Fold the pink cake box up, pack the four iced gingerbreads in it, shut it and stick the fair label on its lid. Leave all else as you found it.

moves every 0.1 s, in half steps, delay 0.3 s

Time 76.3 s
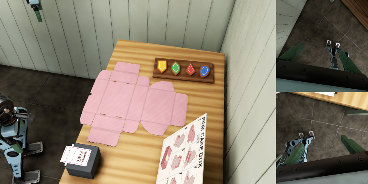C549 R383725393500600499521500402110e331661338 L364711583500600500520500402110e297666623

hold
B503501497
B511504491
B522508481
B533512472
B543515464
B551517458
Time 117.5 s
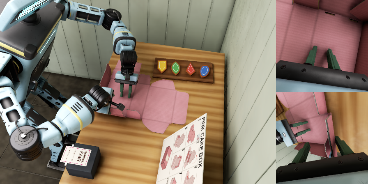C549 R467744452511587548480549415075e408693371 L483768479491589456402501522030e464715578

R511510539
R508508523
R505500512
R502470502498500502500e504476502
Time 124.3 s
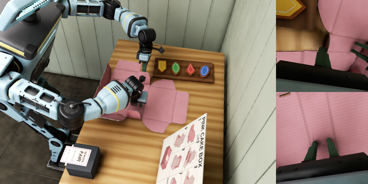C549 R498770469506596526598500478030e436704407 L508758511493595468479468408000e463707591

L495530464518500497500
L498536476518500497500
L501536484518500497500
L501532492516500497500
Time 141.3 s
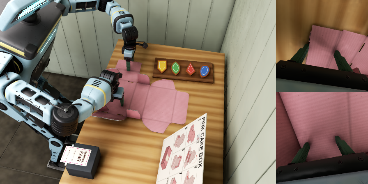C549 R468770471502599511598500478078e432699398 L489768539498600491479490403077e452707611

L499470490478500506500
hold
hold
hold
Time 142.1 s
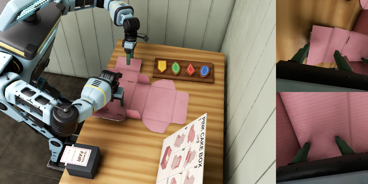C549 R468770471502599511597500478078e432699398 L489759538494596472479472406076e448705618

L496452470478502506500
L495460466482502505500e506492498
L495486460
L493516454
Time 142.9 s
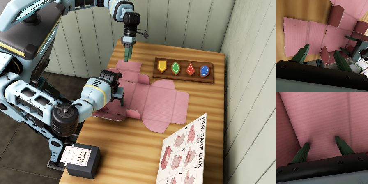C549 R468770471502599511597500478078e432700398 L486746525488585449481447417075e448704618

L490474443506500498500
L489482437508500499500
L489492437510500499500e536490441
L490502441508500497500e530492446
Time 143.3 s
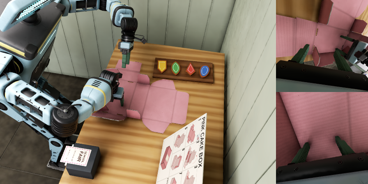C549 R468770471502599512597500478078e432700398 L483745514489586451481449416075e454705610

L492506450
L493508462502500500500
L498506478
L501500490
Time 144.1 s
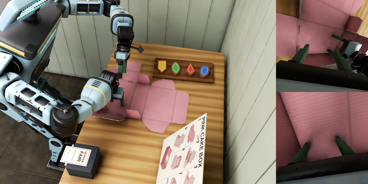C549 R468770471503599512597500478078e432700397 L479742495491590458480457412075e463705593

L505464514
hold
hold
hold
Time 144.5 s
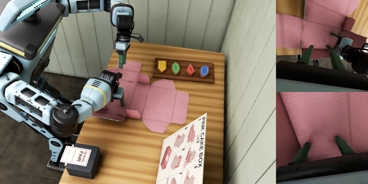C549 R468770471503599512597500478078e432700397 L480728499492593463480462410051e465697592

L505510520504500498524
L511518543508500497500
L517526565512500497500e483494539
L518534579516500497500e479494546
L521538589518500497500e476498550
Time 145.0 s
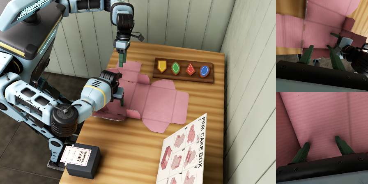C549 R468770471503599512597500478078e432700398 L480728501492593464480463409051e465696594

L521544591518500499500e473504548
L520552585516500497500e473506542
L518564579516500497500
L517568573516500497500
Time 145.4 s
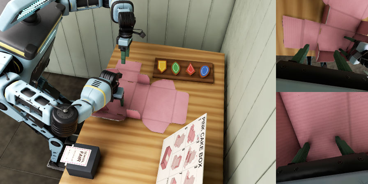C549 R468770471503599512597500478078e432700397 L484735517495597474479474406075e460696603

L517574569516500497500
L512576547512500497500
L506576524508500499500
L503568508
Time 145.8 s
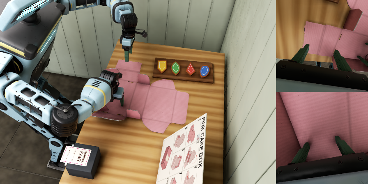C549 R468770471503599512597500478078e432700398 L488748535497599486479486403075e454698612

L502558498502500500500
L502542496
L502528498e502504496
L502514500
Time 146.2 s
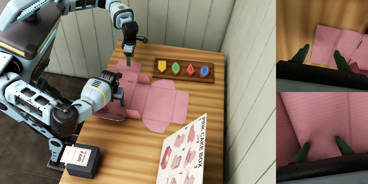C549 R468770471503599512597500478078e432700397 L489764542498600492478492403075e452703614

hold
L502508500500500500500
hold
hold
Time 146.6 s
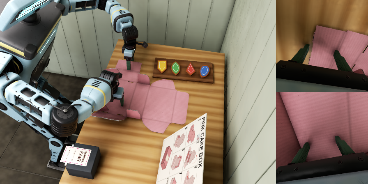C549 R468770471503599512597500478078e432700398 L489769541499600493478493403074e452705613

R498524500 L501508486
R500524502 L500506476
L500504474494502502500
L501500482492502503500
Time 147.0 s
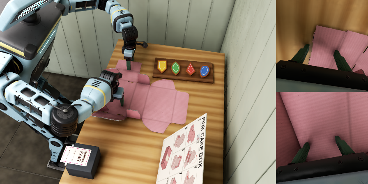C549 R468770471503599512597500478078e432700398 L489770541499600494478494403074e452705612

L501496488488502503500
L501490488486502503500
R500524502502500500500 L501480488480500503500
L501472486474500504500
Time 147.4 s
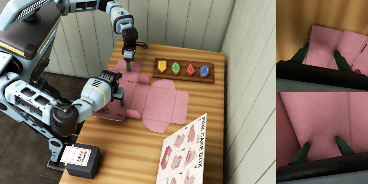C549 R468770471502599511597500478078e432700398 L489769539498600494479494403077e453706610

L499464482468500506500
L498458478463502509500
L496456472461502509500
L495458466462500507500
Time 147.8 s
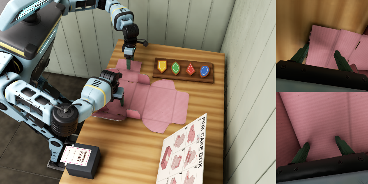C549 R468770471502599511597500478078e432700398 L489766539496598483479482404077e451705614

L495468462470500506500
L493482460476500506500
L493494460484500503500
L493504460
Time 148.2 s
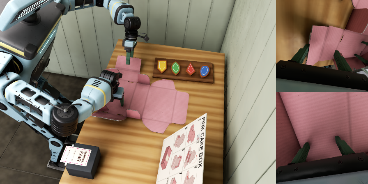C549 R468770471502599511597500478078e432700398 L488756535491591459480458411075e446704620

R498524500 L493496458496500502500e515502483
L492486452e517498483
R498524498 L495472458498500500500
L493464456500500498500
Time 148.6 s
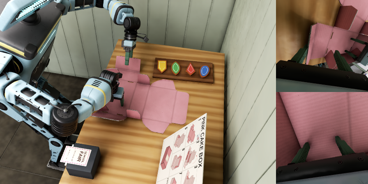C549 R468770471502599511597500478078e432700398 L487754528489586450481449416076e447705619

L492462452502500500500
L492466446502500500500
L490476441504500498500
L487484437506500498500
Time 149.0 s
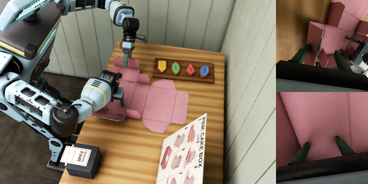C549 R468770471502599512597500478078e432700398 L485749520489586450481449416075e451704614

L487494435508500499500
L489502437508500499500e532494443
L492508448e523496454
L495510460
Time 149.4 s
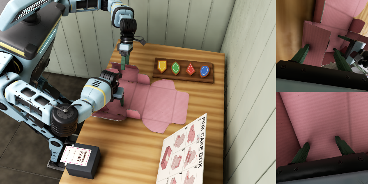C549 R468770471503599512597500478078e432700397 L482742508490588454480452414075e458703605

L498508476
L501502490500500500500
L504474502504500500500
L505442508506500498476
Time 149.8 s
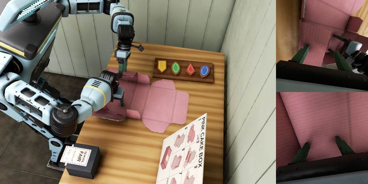C549 R468770471503599512597500478078e432700397 L479743496490590457480456412074e463702594

L505428514508500497500
L507436519508500499500
L507462514
L504490506502500500500
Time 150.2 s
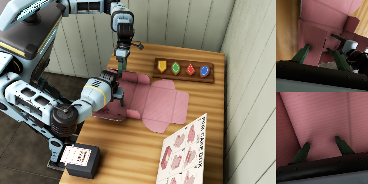C549 R468770471503599512597500478078e432700397 L479737496491591460480459411067e464699593

hold
hold
L510504499502514496530
L520506503505530492500
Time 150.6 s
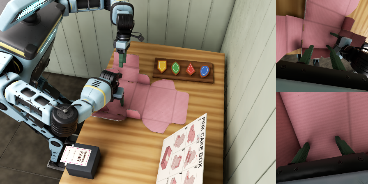C549 R468770471503599512597500478078e432700397 L480728499492593463480462410050e465694593

L530508504509544485500e508486479
L536510505511556481500
L539510507513564481500
L543512507512566479510
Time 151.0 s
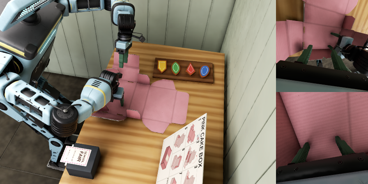C549 R468770471503599512597500478078e432700397 L482728499491594466469465412064e466694591

L545514507512568479500
R500520500500500500492 L547518507513568481500
R502502502 L549524508513568485500e506494471
R509486509502500500500 L549534510513570487500e506494471
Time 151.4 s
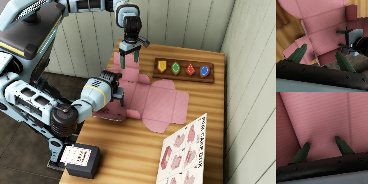C549 R468770471503599512597500478078e432700397 L490730501493597478428480434091e468691585

R515478539510500497500 L547536513513568489500
R515482567516500495500 L543538513511564491500
R513496573518500497500 L535542509510552493500
R513506561514500497500 L527546506508540495500
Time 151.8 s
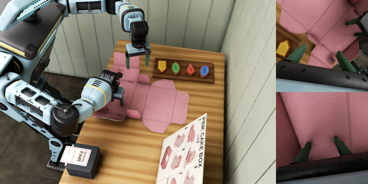C549 R469769471502599512597501477070e432699398 L500735503496599490403494478090e470690578

R507518536508500497500 L516544503504522498500
R501522516504500498500e503508510 L506536502502508498500
R500516504 L500520500
hold
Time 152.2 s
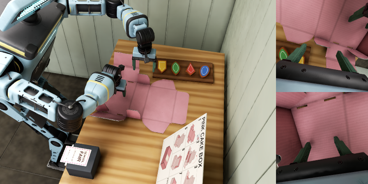C549 R472768486505597523597501478070e435702405 L508744505499600499402499518090e470692573

R500506500 L500502500
hold
hold
hold
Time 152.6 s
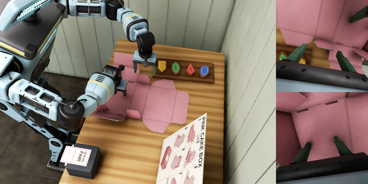C549 R472770487506597525597500478070e435703406 L509749505500600500402500522090e470695572

hold
L498502500
hold
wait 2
R502512500 L502518500500502500500
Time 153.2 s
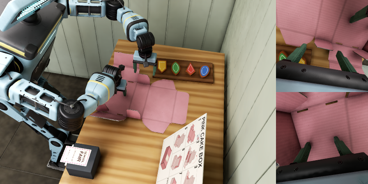C549 R472770487506597525597500478070e435703406 L509749505500600500402500522090e470695573

R502518502 L502538500
R504524500 L502550500
R502530498 L504552500e498518498
R502534498 L502548500
R502540496 L502538502
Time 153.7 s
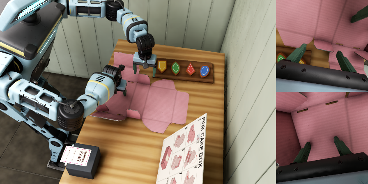C549 R472770487506597525597500478070e435703406 L509753505500600500403500522090e470697572

L496520502
L488508505500500496500
L484500505497500480500
L480496505491500463500
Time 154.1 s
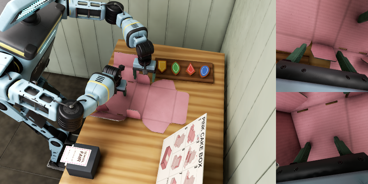C549 R472770487506597525597500478070e435704406 L508762505500600500403500522090e469701572

L480492505489500457500
L478486504491500467505
L468476504500500498500
L460462507506500532506
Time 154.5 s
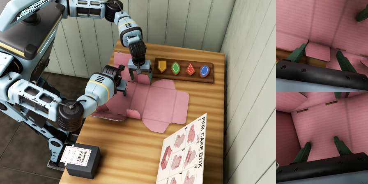C549 R472770487506596526597500478070e435704406 L505762506516599497404516522091e468701580

L457458509512502553500e510470477
L457460509512502559500e512474467
L456472507510500547500
L456484507506502530506
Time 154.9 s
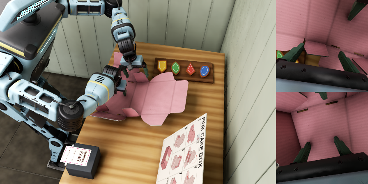C549 R472770487506597526597500478070e435704406 L499758507525597494406526521104e467699585

L457498511505502518500
L459504511503500512500
L463512509502500506500
L470520506500500502486
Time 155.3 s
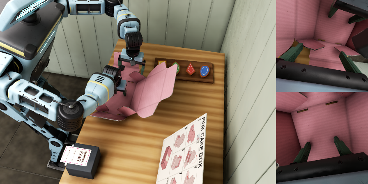C549 R472770487506596526597500478070e435704406 L489749509491600501403491522110e468695581

L484526505500500498500
L494530502500500496473
L504530500500502494500
L508530499500502494491
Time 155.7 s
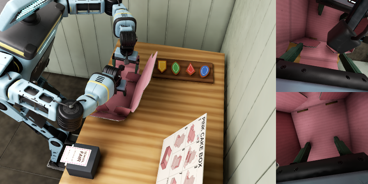C549 R472770487506596526597500478070e435704406 L482749510490599502403490522110e467696585

R502534498
R502526500 L502526502500500502495
R504520502
R504516502
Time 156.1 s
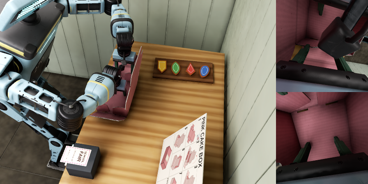C549 R472770487506596526597500478070e435704406 L482751510498600500403498522071e467697586

R504514502
hold
hold
R502490496 L504526502502500504490
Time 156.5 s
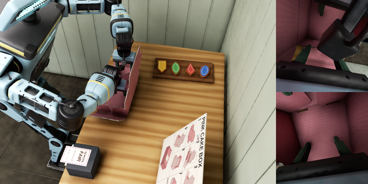C549 R472770487505597525597500478070e435704406 L482752510499600499403499522065e467697587

R499464490 L506528502
R501430482 L506528502
R496412474500502500470e494448468
R495404464498508502500e492440469
R495410456496516504500e488444469
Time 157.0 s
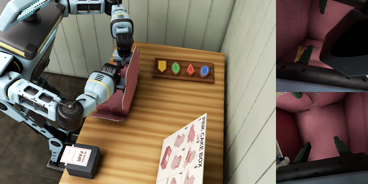C549 R471764486506597525597500478070e435702405 L483752510499600499403500522053e467697587

R493436436491540511500e481452463
R492462418483564515500
R489476411479574518500
R489478411479576516500
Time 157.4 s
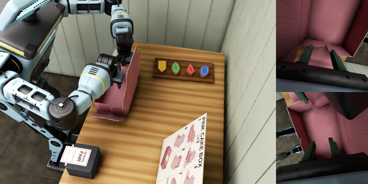C549 R470744478507597522595501468040e433690398 L483752510500600499403500522053e467697587

R491484404489578513500
R493488400501578508500e443488434
R494496398512576501500e426498425
R496500396520576495500e406508417
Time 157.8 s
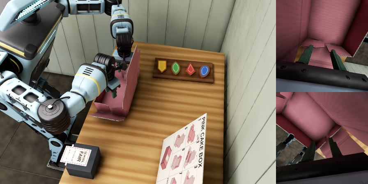C549 R467738458503600505562502422040e428683390 L483752510500600499403500522053e467697587

R496502394523574490500
R496504396521568490500
R495510410520544495500
R494514424518520495500
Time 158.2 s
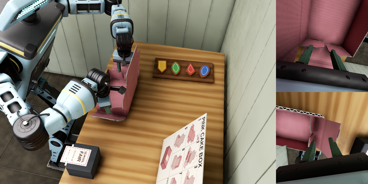C549 R465737436509599513509512401040e412682374 L483752510500600499403500522053e467697587

R494516440516506497500
R495514456512500497500
R498510476
hold
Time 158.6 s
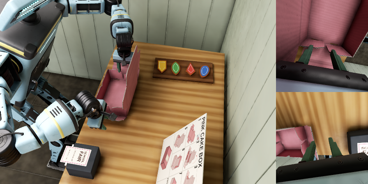C549 R463738417519595523482527405040e391686362 L483752510500600499403500522053e467697587

hold
hold
hold
R506504500
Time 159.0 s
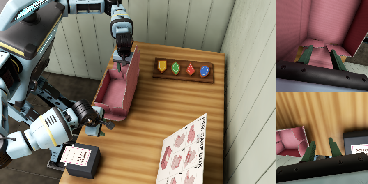C549 R462740413520594527483530406040e385687360 L483752510500600499403500522053e467697587

R508504501
hold
hold
hold
R504518504504500500500 L504526502502500500500
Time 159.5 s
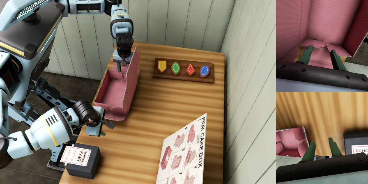C549 R463740413520594527483530406040e385687360 L483752510500600499403500522053e467697587

R505532508506500500500 L504528502500500494500
R507538510506498500500 L502528502499500492500
R507538512506498500500e502508500 L500530504499500492500
R505534510506500500500e500506500 L498530504500500496500e498506504
R505524508506500498500 L496530504502500500500
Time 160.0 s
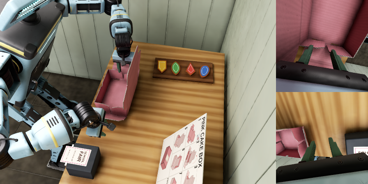C549 R463742414520594528483532407040e385689360 L483752510503600499403503522053e466697587

R502514504 L496530504
hold
hold
hold
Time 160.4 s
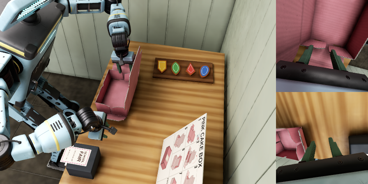C549 R463749416521592533484536408040e386691360 L484752509511599496403511522052e466696589

hold
hold
R502498500
hold
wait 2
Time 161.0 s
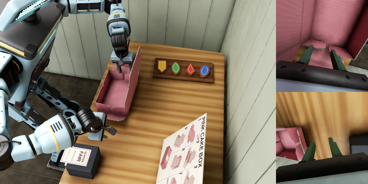C549 R463751416521592534484537409040e385691360 L484753509512599496403512522052e466696589

R508506525506500500500
R512508549510498499500
R514498557
R516482553502500500500
R516476551
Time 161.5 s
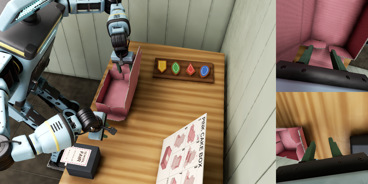C549 R464751418521591535484539409040e386691361 L484753509512599497403512522052e466696589

R514480553496500500500e543486517
R514484557488502503500
R515488561482502505500
R515496563481502507500
